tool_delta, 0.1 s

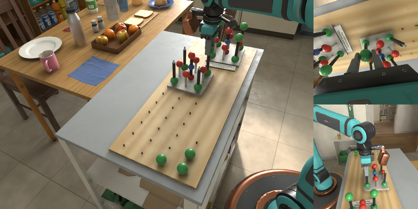R 179 532 860, 0 100 0, -48 0 -88, 34. Camera 689, -5 69 72, 100 7 0

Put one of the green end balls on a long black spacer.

R500500500500500500510
